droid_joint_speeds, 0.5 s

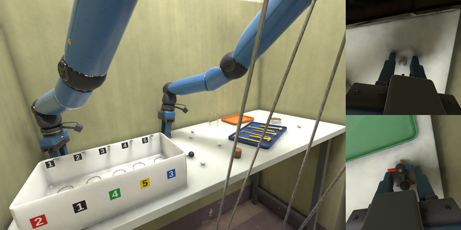R joints -24 36 45 12 -75 -62, 583 60 21, 2 22 -98, 99 -11 -1, 46. L joints 31 39 38 0 -78 39, 558 506 14, -1 0 -100, 94 -33 0, 32. Torso joints 734. Base. Camera -148 331 322, 88 -39 -26, -42 -90 -8

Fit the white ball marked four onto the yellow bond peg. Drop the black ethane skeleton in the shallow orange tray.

[0.00, 0.00, 0.00, 0.00, 0.00, 0.00, 0.94, 0.00, 0.00, -0.01, 0.00, 0.00, 0.00, 0.98, 0.000, 0.000, 0.000, 0.000]
